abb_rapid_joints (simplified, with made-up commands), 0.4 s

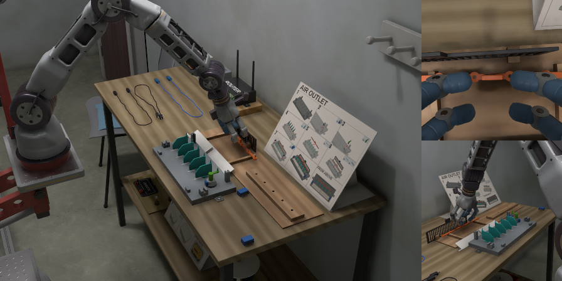R joints 22 35 102 16 25 56, 914 -214 51, 34 -1 -94, -3 -100 0, 35, tips 18 -26 131, 18 25 130, -18 25 131, -18 -25 131. Torso joints 323. Base. Camera 175 -1574 980, 37 77 -52, 90 -44 -1
MoveAbsJ [22.1,35.4,102.0,16.3,24.9,56.1], v10, fine, tool0;
g_MoveTo 34.8;
Set_thumb [18.1,-25.7,130.8];
Set_index [18.4,25.1,130.5];
Set_middle [-18.4,25.1,130.9];
Set_ring [-18.4,-25.3,130.8];
Set_torso [322.7];
Set_base [0.0,0.0,0.0];

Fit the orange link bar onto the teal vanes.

MoveAbsJ [21.0,39.1,93.5,5.7,39.0,67.0], v150, fine, tool0;
g_MoveTo 34.6;
Set_thumb [18.1,-25.1,130.8];
Set_index [18.4,24.7,130.4];
Set_middle [-18.4,24.7,130.8];
Set_ring [-18.4,-24.7,130.7];
Set_base [0.0,-0.1,0.0];
